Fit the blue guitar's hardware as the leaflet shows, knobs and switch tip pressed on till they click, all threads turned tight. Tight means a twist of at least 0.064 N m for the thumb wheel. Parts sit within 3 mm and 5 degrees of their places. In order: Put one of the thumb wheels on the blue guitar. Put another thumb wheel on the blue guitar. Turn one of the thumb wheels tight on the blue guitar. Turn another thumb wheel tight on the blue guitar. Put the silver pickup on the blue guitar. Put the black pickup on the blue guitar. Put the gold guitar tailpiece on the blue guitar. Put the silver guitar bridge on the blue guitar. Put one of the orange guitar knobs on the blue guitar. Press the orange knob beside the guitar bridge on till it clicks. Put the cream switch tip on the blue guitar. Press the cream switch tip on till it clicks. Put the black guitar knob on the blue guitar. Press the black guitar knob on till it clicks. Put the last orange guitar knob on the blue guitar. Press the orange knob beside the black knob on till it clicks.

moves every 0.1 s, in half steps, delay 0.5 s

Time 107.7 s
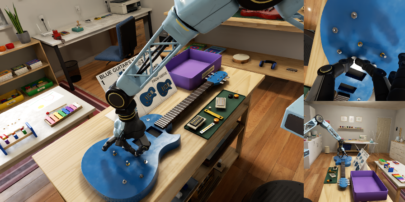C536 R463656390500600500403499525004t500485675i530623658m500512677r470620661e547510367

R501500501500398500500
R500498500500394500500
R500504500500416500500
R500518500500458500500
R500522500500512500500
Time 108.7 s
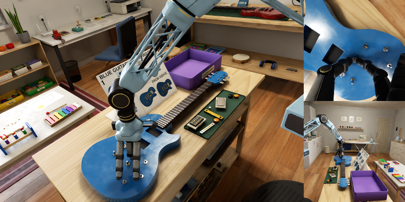C536 R463657390500600500487500401009t500483676i530625657m500515677r470625657e547508392

R503512500500610500500i500497502r500496504
R501512501500608500500i500495504r500496503
R501512501500606500500i500495504r500496503e496520442
R500512500500606500500m500493498r500498501e497522441
R500512500500606500500r500499501e496524445
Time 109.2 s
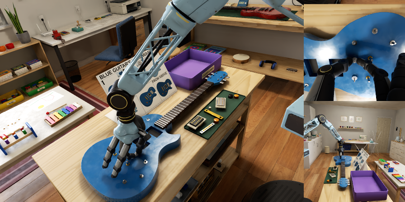C536 R463658390500600500422500437009t500483676i530622659m500516677r470621659e546509381

R501512501500606500500r500499501e497522449
R501512501500604500500e497524449
R501512501501604501500
R500512500501602501500
R500512500500600500500
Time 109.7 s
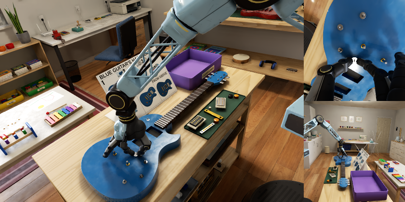C536 R463658390500600500404500527009t500484676i530616664m500516677r470615664e546512367

R501512501500600500500
R501512501500600500500e497534452
R501512501501598501500
R499512501501578501500i500499501m500494498
R497512503503542500500t500505498r500499500
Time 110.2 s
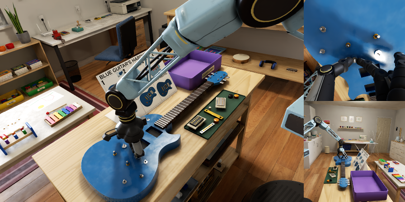C536 R464658390500600500463500593009t500483676i530615665m500516677r470615665e547516355

hold
hold
R499512504500502500500t500504499
R499518504i500500499r500502499
R497528503i500501499
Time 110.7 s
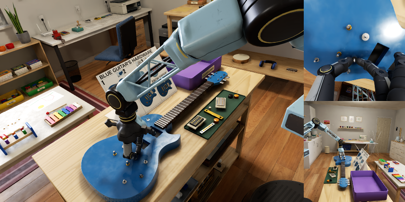C536 R464658390500600499542501591009t500483676i530615665m500515677r470615665e547522345

R496532501503522500500m500494499
R497532503501560499500i500502499r500501499
R497532506501588499500i500501499e493546465
R499532504501596499500i500501499r500501499e494550460
R501532501501590499500r500501499e494556455
